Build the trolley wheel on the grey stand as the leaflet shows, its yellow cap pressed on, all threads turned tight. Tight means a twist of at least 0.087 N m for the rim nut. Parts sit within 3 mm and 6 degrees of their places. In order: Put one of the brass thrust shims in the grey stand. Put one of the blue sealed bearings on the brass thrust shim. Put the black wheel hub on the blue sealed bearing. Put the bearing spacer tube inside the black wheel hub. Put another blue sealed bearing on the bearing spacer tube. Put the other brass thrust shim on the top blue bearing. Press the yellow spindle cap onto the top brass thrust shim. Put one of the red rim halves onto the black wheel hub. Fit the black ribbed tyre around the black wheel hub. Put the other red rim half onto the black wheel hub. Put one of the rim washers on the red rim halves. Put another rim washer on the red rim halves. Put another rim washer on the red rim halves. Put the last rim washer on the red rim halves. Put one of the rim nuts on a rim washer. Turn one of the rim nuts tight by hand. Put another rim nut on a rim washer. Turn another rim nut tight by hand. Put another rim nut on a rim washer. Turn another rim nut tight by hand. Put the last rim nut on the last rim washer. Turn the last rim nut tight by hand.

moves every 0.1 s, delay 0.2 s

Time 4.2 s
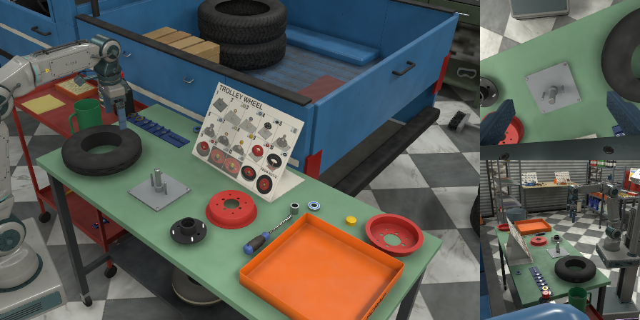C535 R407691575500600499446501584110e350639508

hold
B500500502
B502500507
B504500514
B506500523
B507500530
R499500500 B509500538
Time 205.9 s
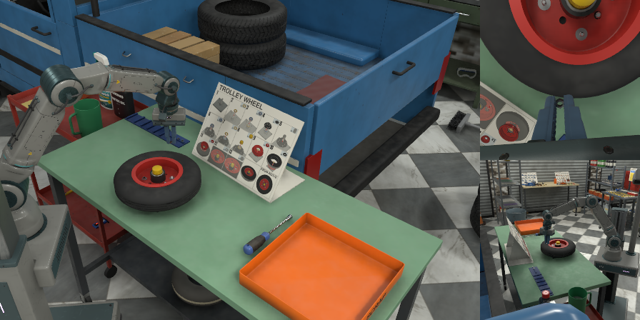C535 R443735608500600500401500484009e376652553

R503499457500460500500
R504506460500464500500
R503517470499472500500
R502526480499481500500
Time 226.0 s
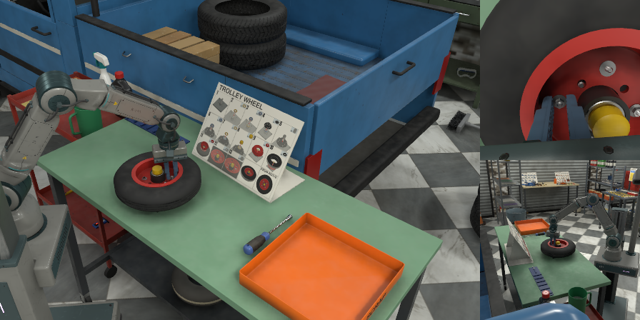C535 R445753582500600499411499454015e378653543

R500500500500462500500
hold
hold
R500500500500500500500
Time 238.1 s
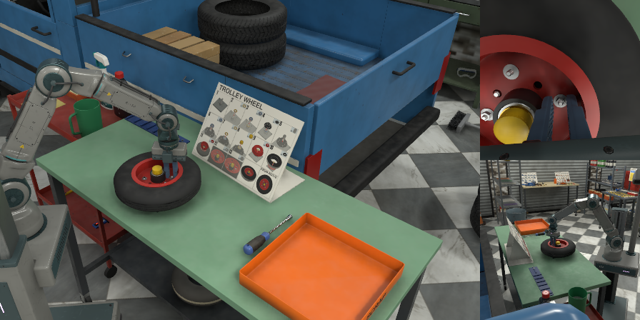C535 R445752583499600499600501493015e369651567

R499475513500493500503
R499479532500484500500e497499502
R498484550500475500500
R498491563500468500500
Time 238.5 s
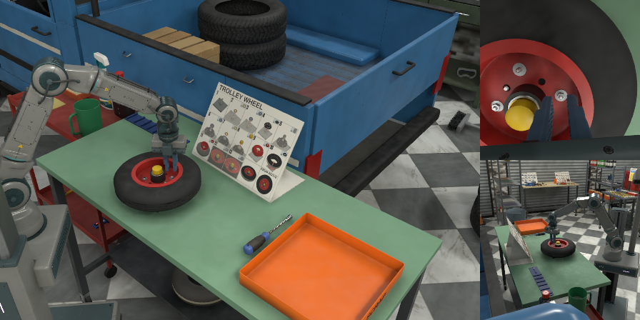C535 R445742588500600499600500504018e366650567

R497496567500466500500
R497498569500465500500
R498498569500465500500
R498499569500465500500
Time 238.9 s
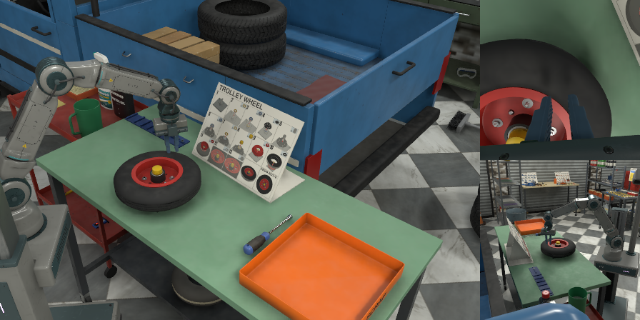C535 R443739611500600499591501542018e369655575

R498500568500465500500
R497502568501465500500
R498507566501466500500
R498520558500470500500
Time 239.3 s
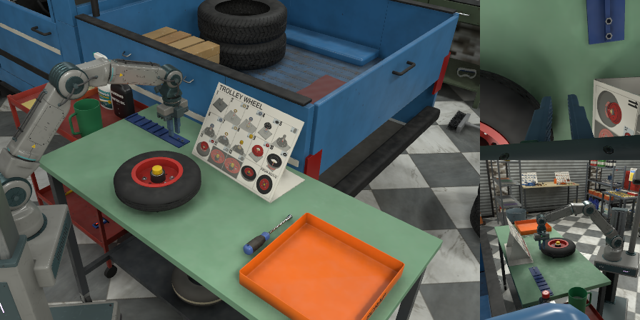C535 R442739639500600498559501581018e375666588

R499532547500476500500
R499538531501484500500
R500536516501492500500
R500527506
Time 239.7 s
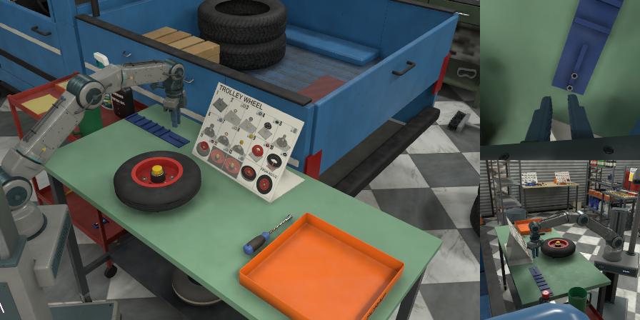C535 R441748661500600498523502597018e381682600

R500517502500499500500e504506500
R500508500
hold
hold
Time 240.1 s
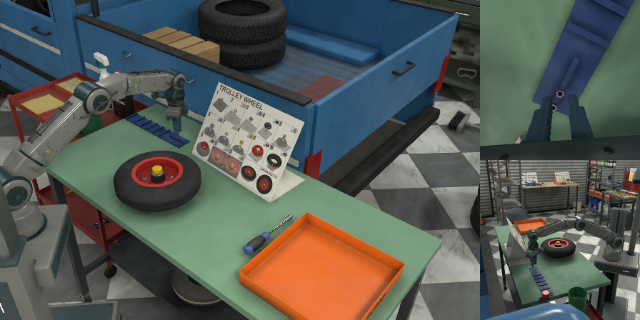C535 R441758664500600498518502598018e382686601

hold
hold
R500504500
R500508500
R500513500
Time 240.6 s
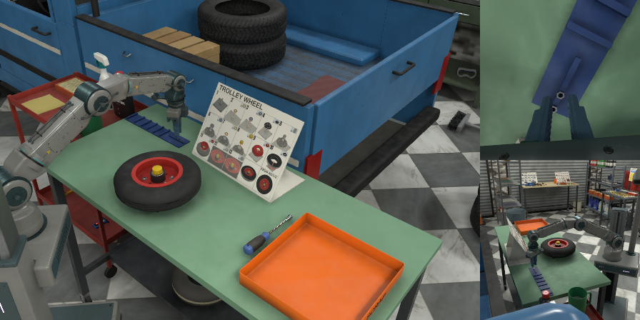C535 R441759664500600499519501598018e382686601

R500513500501500499500
R500511500
R500507500
hold
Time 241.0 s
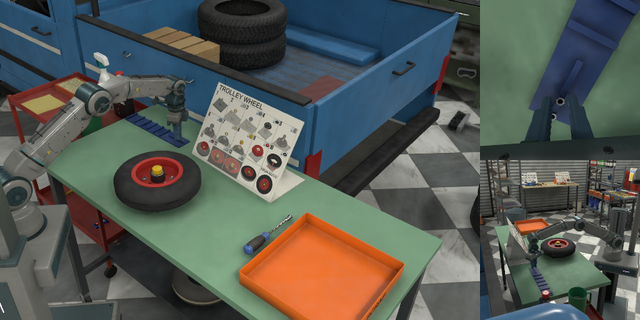C535 R441763664501600499518500598018e382686601

hold
hold
R500500500500500500482
hold
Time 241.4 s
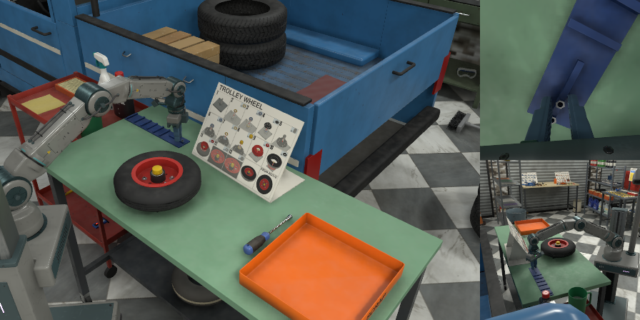C535 R441764664501600499518500598018e383686601

hold
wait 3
R500492500
R500481499500499500500
R499464496500496500500
